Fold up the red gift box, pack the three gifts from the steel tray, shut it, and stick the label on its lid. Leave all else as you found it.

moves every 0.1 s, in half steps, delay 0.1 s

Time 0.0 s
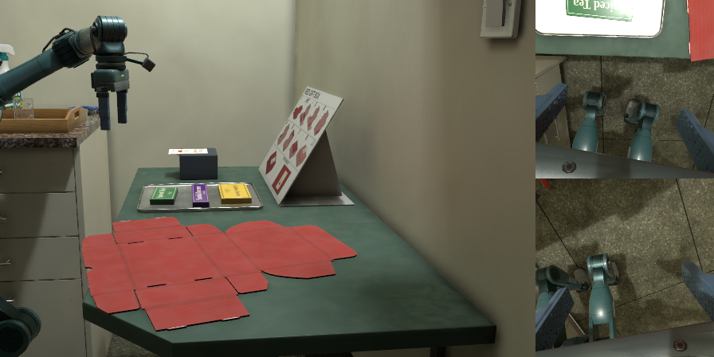C513 R367543490500600499494499400110e300493457 L409547582500600499494499400110e367504643

hold
B501499500
B502497501
B504493502
B507490503
B509486504
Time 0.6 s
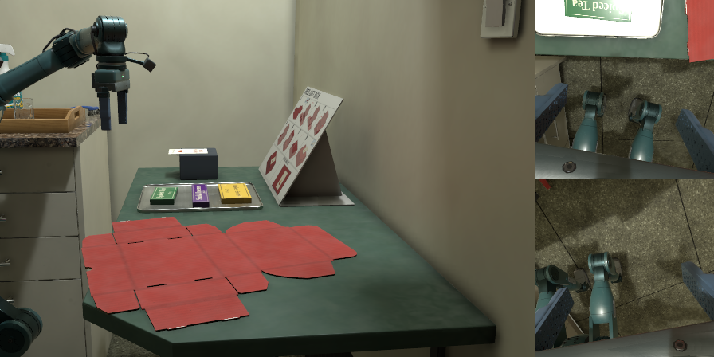C513 R368543489500600499494499400110e301493456 L410547581500600499494499400110e367504642

B511483505
B513480506
B515477506
B517474507
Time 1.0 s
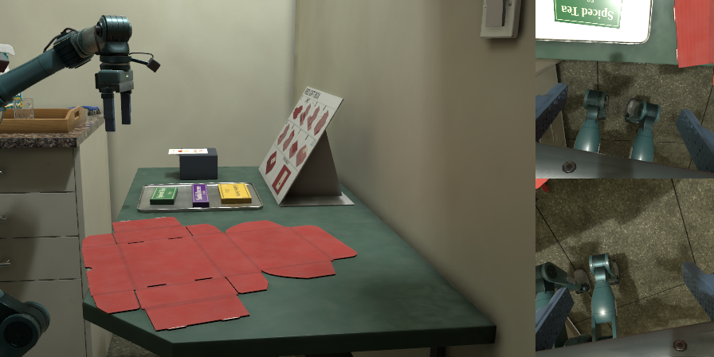C513 R373543483500600499496499400110e306493449 L414547575500600499496499400110e370504636

B519471508
B521469509
B522468509
B523466510
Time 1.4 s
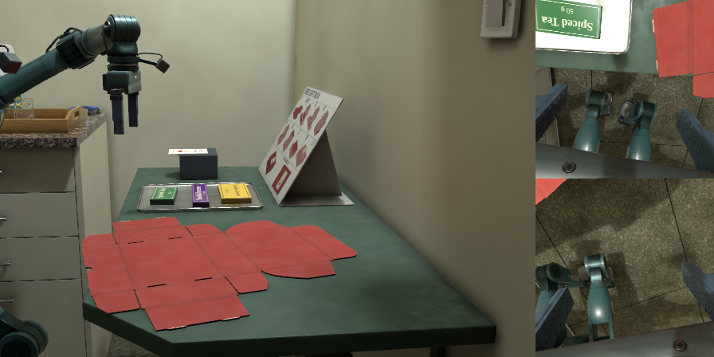C513 R384543471500600499498499400110e320493434 L422547565500600499498499400110e378504623

B524464510
B525462511
B526461511
B526461512
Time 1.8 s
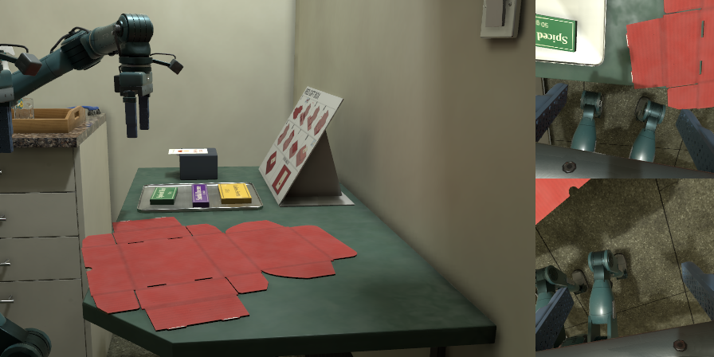C513 R397543458500600499501499400110e334493419 L432547553500600499501499400110e386504609

B527460511
B527460511
B527460511
B526461512
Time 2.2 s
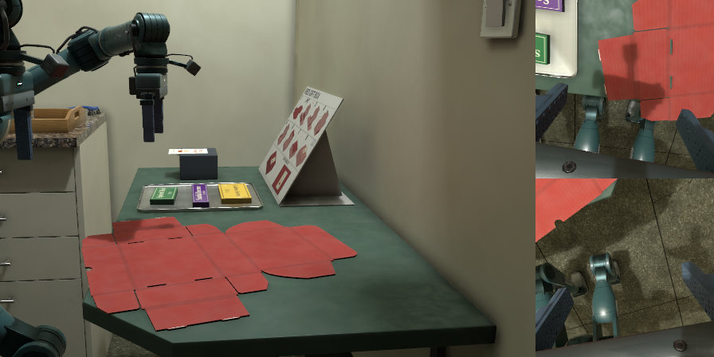C513 R411543444500600499505499400110e349493403 L443547540500600499505499400110e395504595

B526461511
B525462511
B524463510
B523465510
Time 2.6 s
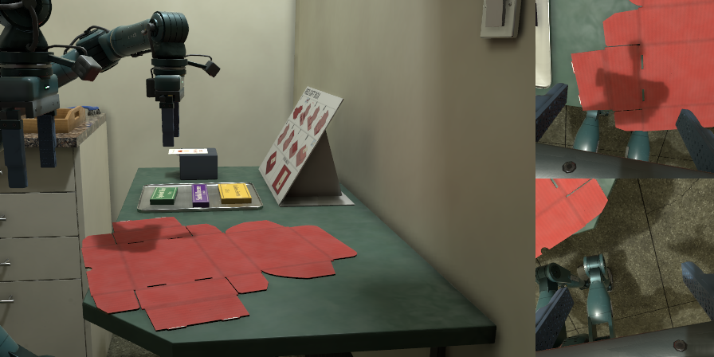C513 R425543432500600499508499400110e364493388 L454547529500600499508499400110e404504582

B522467510
B521469509
B519472508
B517474507
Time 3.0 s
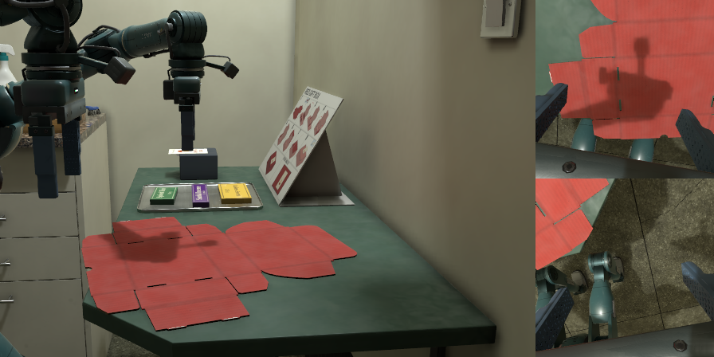C513 R436543422500600499510499401110e375493379 L462547520500600499510499401110e410504574

B515477507
B514479506
B512483505
B509486504
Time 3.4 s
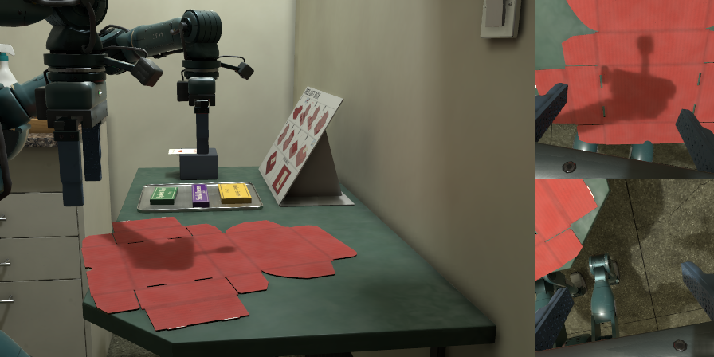C513 R446543414500600499513499401110e386493369 L470547513500600499513499401110e418504565

B507489503
B505492502
hold
hold
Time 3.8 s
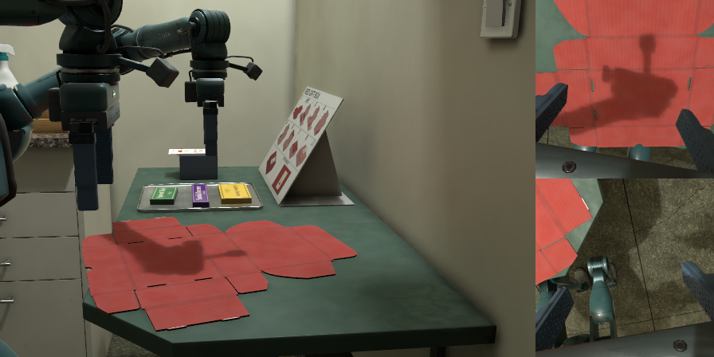C513 R450543411500600499513499401110e390493366 L473547510500600499513499401110e420504562

hold
hold
hold
hold
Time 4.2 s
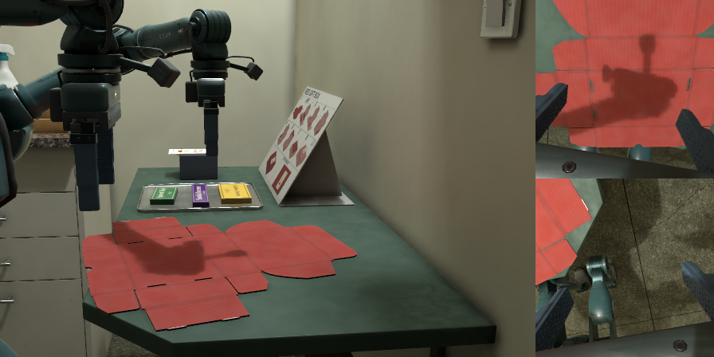C513 R450543411501600499513499401110e390493367 L473547510500600499513499401110e420504562

hold
R501500498
R499500494
R498500489503502499500
R496502483504502498500e484510487
R498504477505502496500e480510487
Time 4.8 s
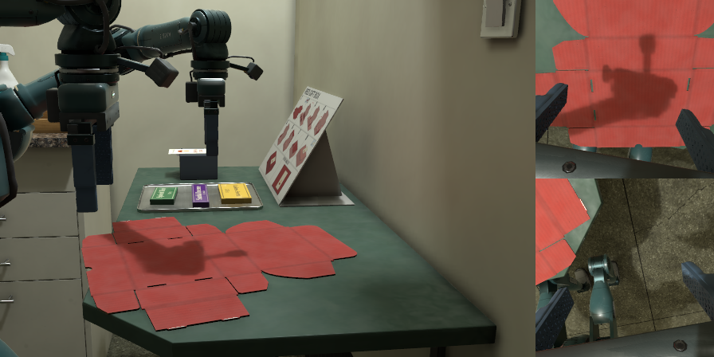C513 R449543410501600501513500401110e389494366 L473547510500600499513499401110e420504562

R496504473507502497500e478514483
R495506471508502498500e475520479
R493508470509502497500e475526477
R493512467509500497500e471532474
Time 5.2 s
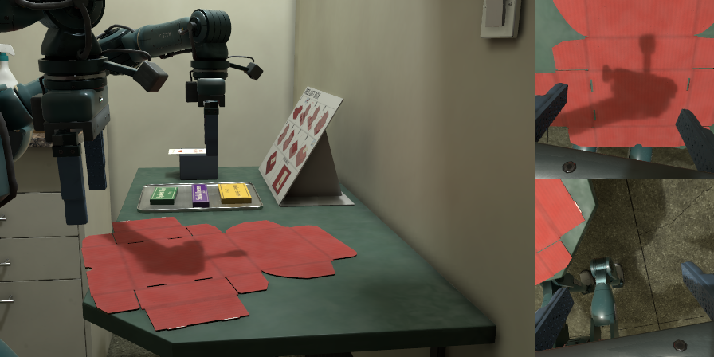C513 R448544403504600507511506401110e383499361 L473547510500600499513499401110e420504562

R492516468512500496500e472538473
R492522471514498497500e474544471
R493524474517496496500e477548473
R494530480517494496500e481554474
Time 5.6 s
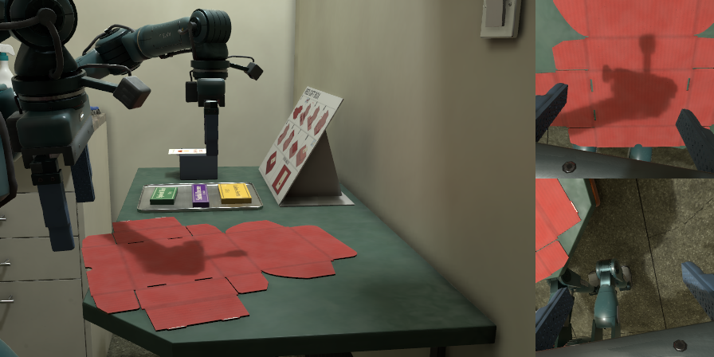C513 R447548398506599516513515402110e378505356 L473547510500600499513499401110e420504562

R496534488517492496500e485556476
R497536498517488496500e494564477
R499538509518484495500e500564481
R502540518518480495500e508566484
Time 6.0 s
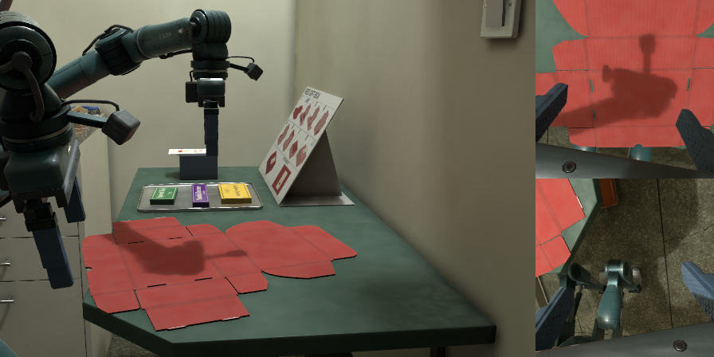C513 R446555396507595529520527406110e375518351 L473547510500600499513499401110e420504562

R505540529518476495500e518566488
R507538540518472495500e527564491
R510534551514468493500e538560496
R510530561513466491500e547556502
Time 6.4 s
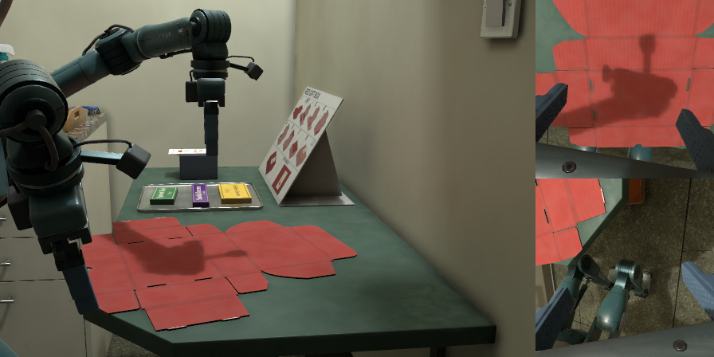C513 R447563403505591542538537416110e379532348 L473547510500600499513499401110e420504562

R510524569511464490500e552552508
R510520573508460488500e559538512 Le501498498
R508516576506458487500e564524515
R506510583503454485500e573516523
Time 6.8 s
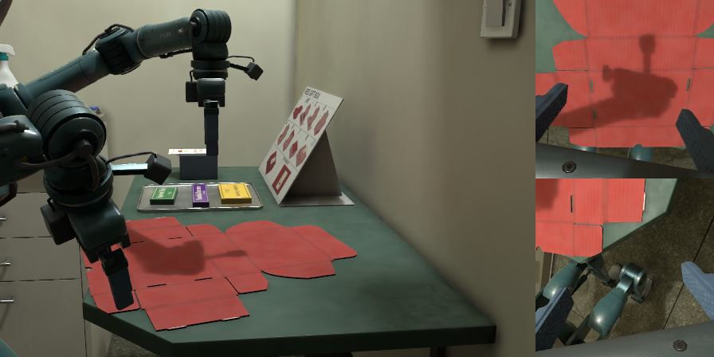C513 R450568419498587549565539434110e393543350 L473547510500600499513499401110e420504562

R503508580498454484500e574504526
R499506571495458485500e565494528
R497504567491458485500e563482531 Le500498500
R494502561488458485500e560472532 Le500500500
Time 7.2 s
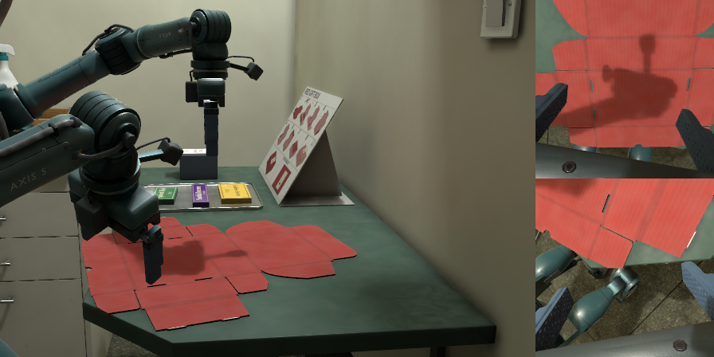C513 R450569433492589545584530455110e404544355 L473547510500600499513499401110e420503562

R495502552486460484500e554466535
R493502543485464486500e546462532
R493502536484466485500e540456533
R496502528482468484500e533452531
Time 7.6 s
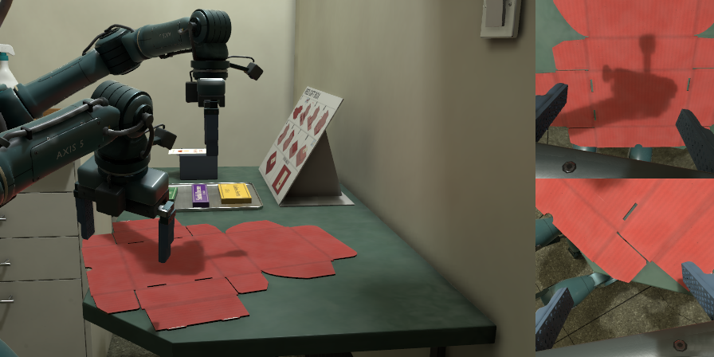C513 R449570444491595531597515482110e418534363 L473547510500600499513499401110e420504562

R498502522481470485500e528452530
R497500515482474488500e524456530
R501500510482478488500e517456525
R502500504482482488500e511454524
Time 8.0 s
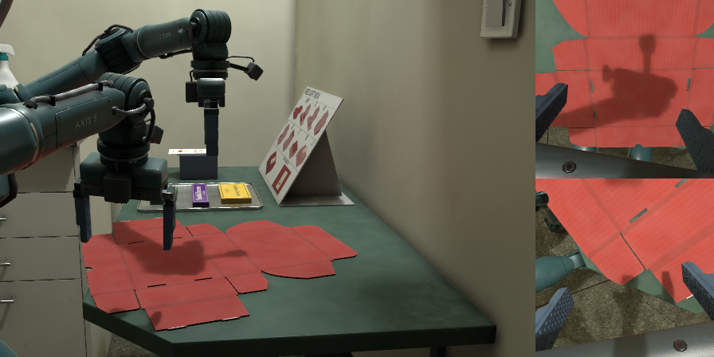C513 R448570448496599516600504500110e423525370 L473547510500600499513499401110e420504562

R502500501483484489500e508458522
R503498499487486491500e504464519
R502500497488488492500
R503500495490492493500e501478513
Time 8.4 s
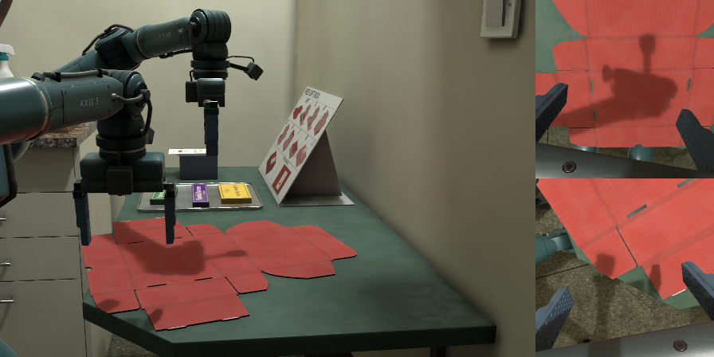C513 R449570448501600506600498510110e424518373 L473547510500600499513499401110e420503562

R502498497492494495500
R501498498495496497500e499482509
hold
hold
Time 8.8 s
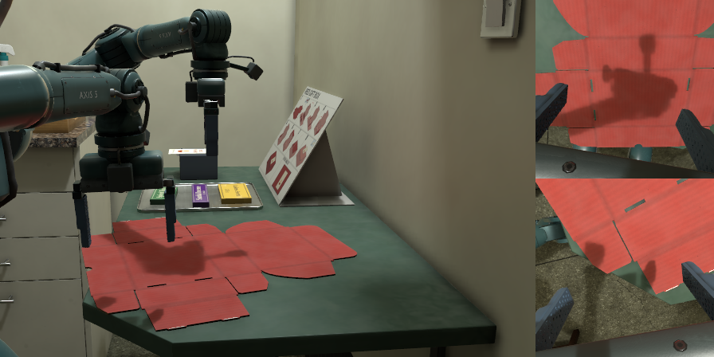C513 R449570447505600501599495514110e424514375 L473547510500600499513499401110e420503562

R496506517499500502500 L502544504500490500500
R492512535 L506588506500480500500
R490516546 L508610510500476500500
R488516545 L508606510500478500500
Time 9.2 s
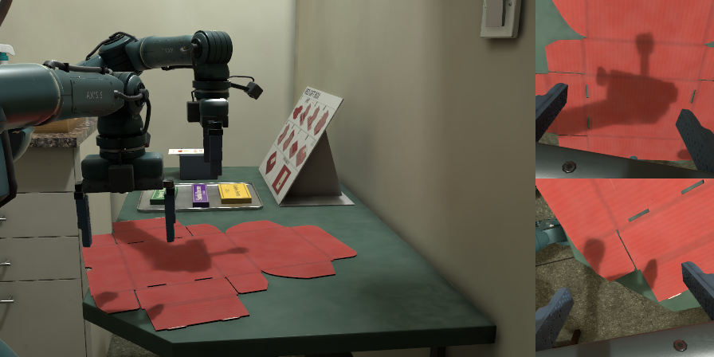C513 R448572453504600500599496514110e428513380 L474562511500600499525500403110e421509565

R489516543 L506606506500480500500
R491516544 L506606506500482500500e513538506
R489518543e521490542 L504606505
R488516545 L502602501501496498500
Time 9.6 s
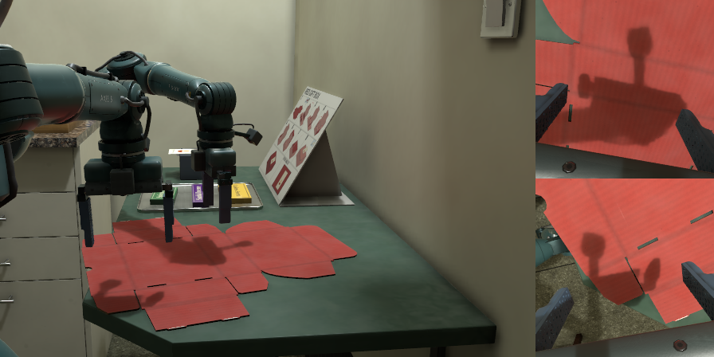C513 R446576462504600500599496514110e433512389 L475585512500600500536500407110e424518567

R488516545 L500578500
R490514541500500500500 L500550500
R494508525 L500522500
L499512502
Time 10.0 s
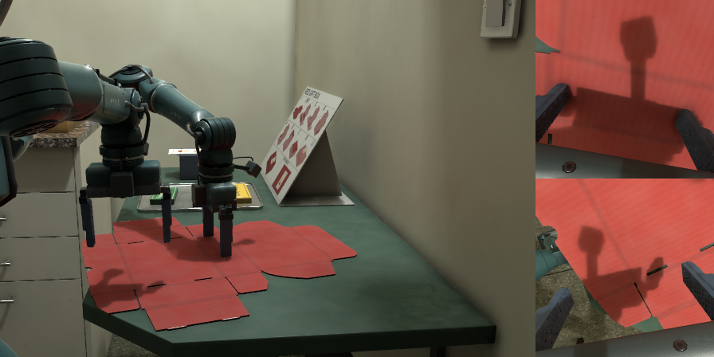C513 R443578470504600500599496514110e437511397 L475595512501600500537499407110e426523567

hold
hold
R501510513 L519510493501508503500
R502520523 L541510484501518503500
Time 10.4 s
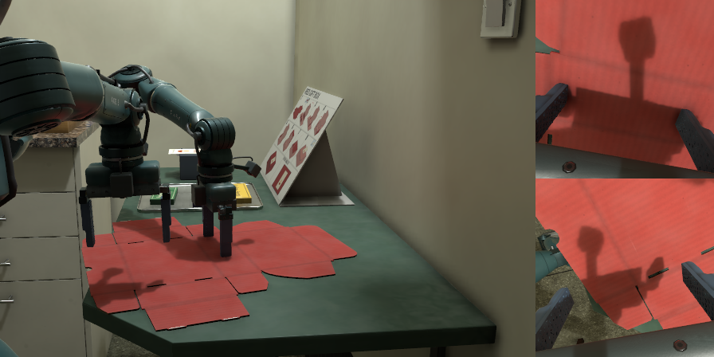C513 R443579471504600500599496514110e437511397 L476595512500600499535499406109e426524566

R504528527 L555510481502522501500
R506528523 L558510480501522498500
R504530519 L556510479501522498500
R503534514 L554510480503520499500
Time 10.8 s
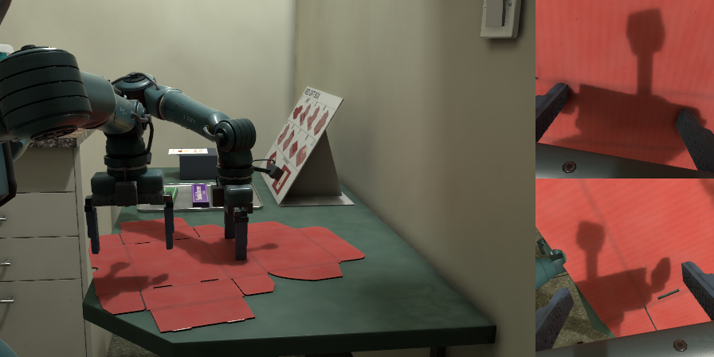C513 R444584476504600500599496514110e440513402 L486595508500600499522499402110e429527559

R502536511e508510517 L535512487500512500500
R503532509 L515514495
R503520507
hold
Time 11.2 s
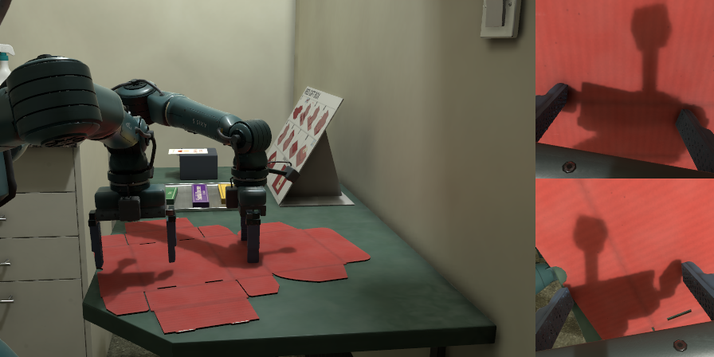C513 R444591478504600500599496514110e442516406 L491596506500600499514499401110e432530551

hold
hold
R498500484500488500500 L502496501
R493502470500476500500 L500482507
R492506461500470500500 L487478539501492498500
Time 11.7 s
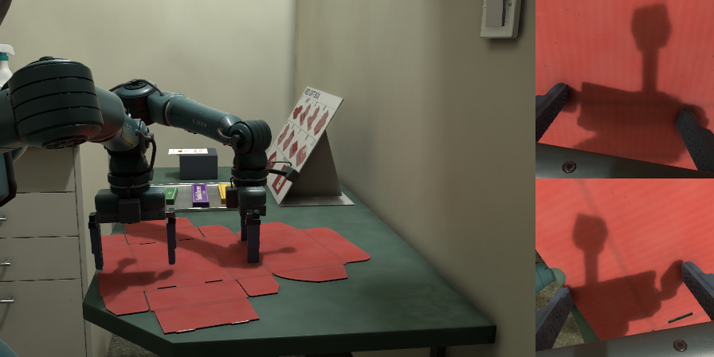C513 R444591476504600500598496519110e441517402 L491595506500600500514500401110e432529551

R492510464500474500500 L472484565501486498500
R497518479500484500500 L479494555500488500500
R501522491 L491498521
R499516497
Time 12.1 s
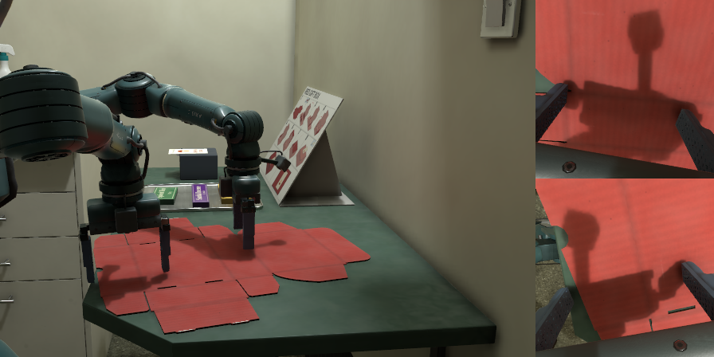C513 R443594470504600501594496534110e440519397 L488592516501600500522500402110e428527562

hold
R500506500
L500500500
hold
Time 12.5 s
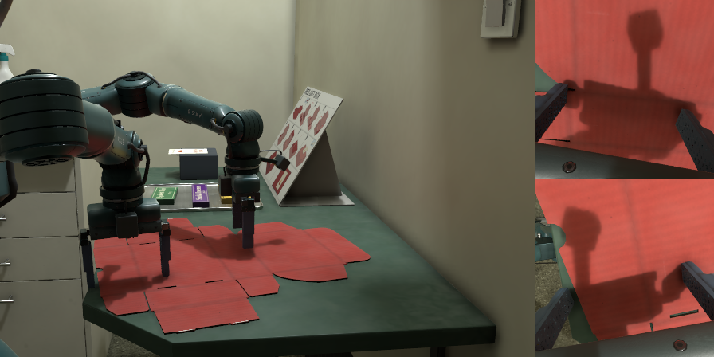C513 R443595470503600501594497534110e440519398 L488592516500600500522500402110e429526561

R506504502
R510502507501502498500 L502500501
R511502519501506498500
R510502533501510498500
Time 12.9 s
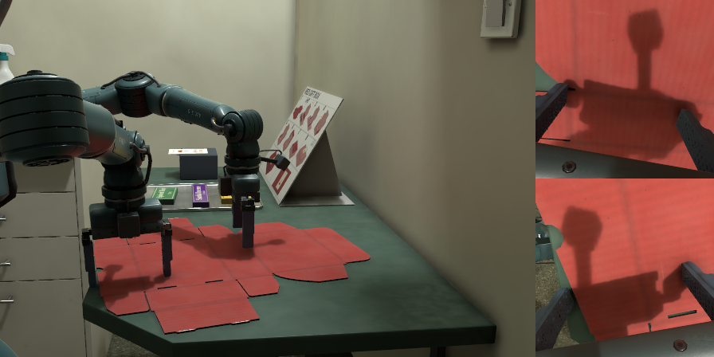C513 R444595471503600501594497533110e441520399 L488592516500600500522500402110e429527561

R509502541501512498500e512494541
R508502543501512498500e511492543
R508502543501514498500
R506502539501512498500 L500504500
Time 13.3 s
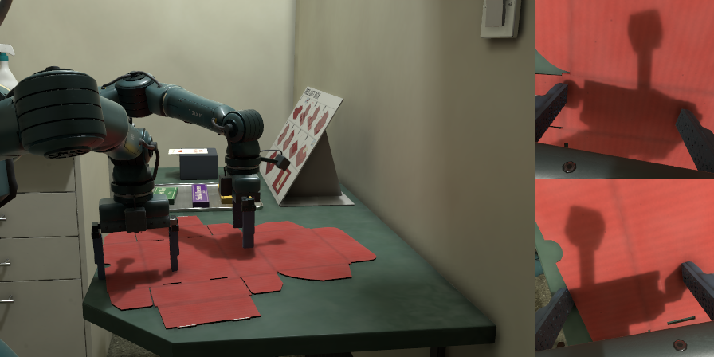C513 R445595479504600500596496526110e443519405 L488592516500600500522500402110e429526561

R504502524501508498500 L500520500
R502502511 L500536500e502508497
L500530500e502506497
Le501504498
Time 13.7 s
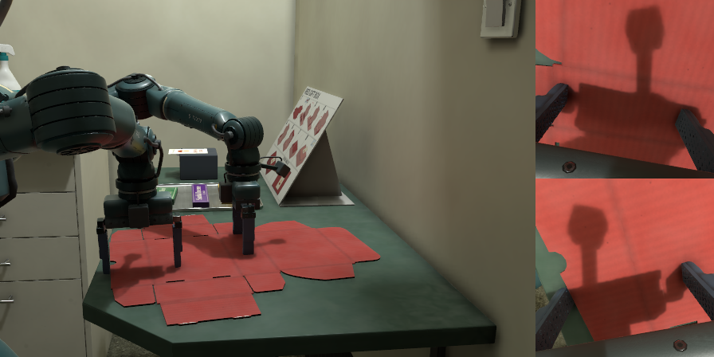C513 R446595483504600500597496522110e444519411 L488595516501600499522499402110e429527561

hold
hold
R507502504500494500500
R511502505500490500500
R514500504501492498500
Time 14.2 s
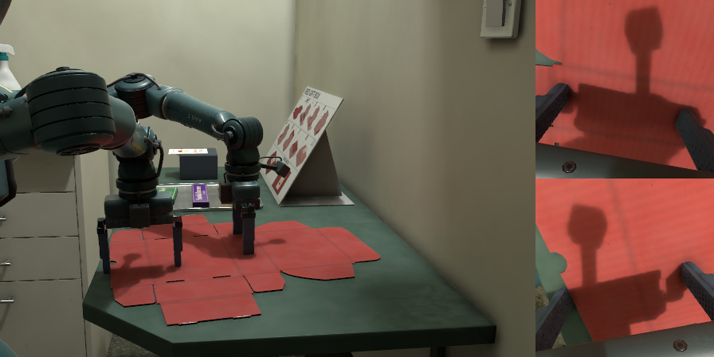C513 R446595483503600500597497526110e444519411 L488595516501600499522499402110e429527561

R512498503
hold
R508494503
R508490503
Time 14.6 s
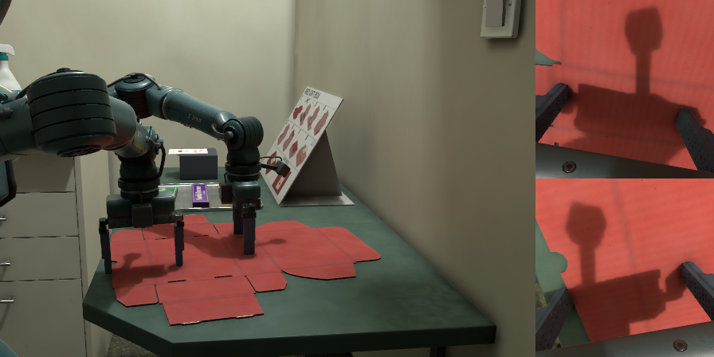C513 R447594483503600500596497528110e444519411 L488595516501600500522499402110e429527561

R508484503
R508470503
R511454502503502495500
R514436504505502489500e483460489
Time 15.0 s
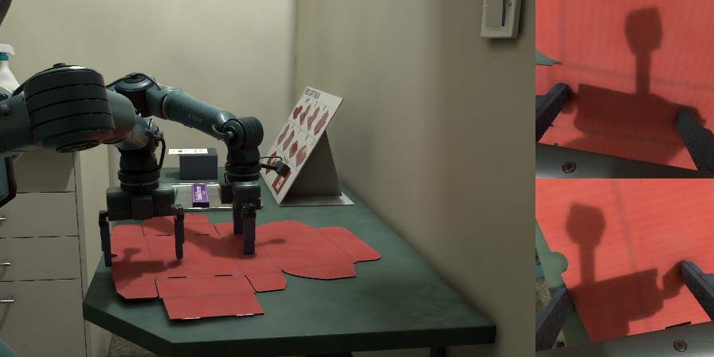C513 R447589483504600501596496528110e443517410 L488595516501600499522499402110e429527561

R520422506505500484500
R523422508506500480500
R526430507507502478500
R526436507507502478500
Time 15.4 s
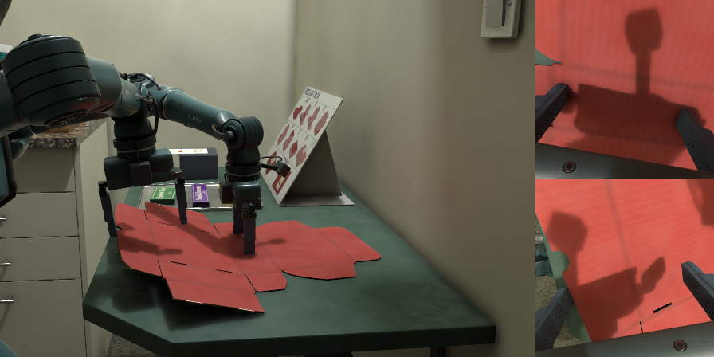C513 R450574484516599504595484528110e439508408 L488595516501600500522499402110e429527561

R528438508507502478500
R532440509507500478500e480466494
R534442510507500478500
R537444509507502478500
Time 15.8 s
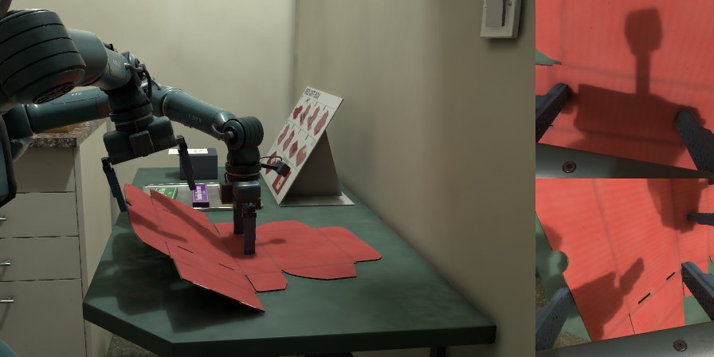C513 R455561486529595508591470527110e435502407 L488595516501600500522499402110e429527561

R540444512508502477500
R557432515508500472500
R568426520508500469500
R552450515506502475500
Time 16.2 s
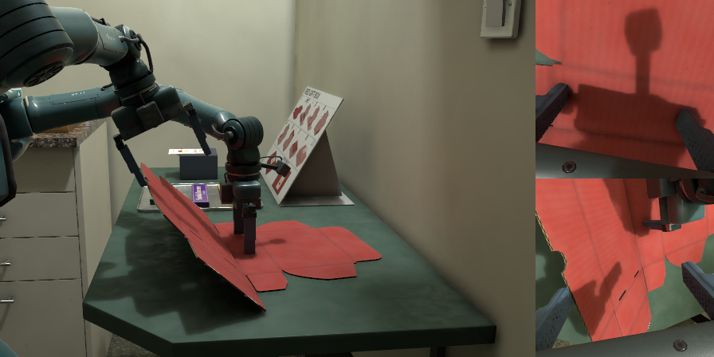C513 R464547488545589512585454525110e433498407 L488595516501600500522499402110e429527561

R526482507
R511500502
hold
R500510500502500501500e498498496
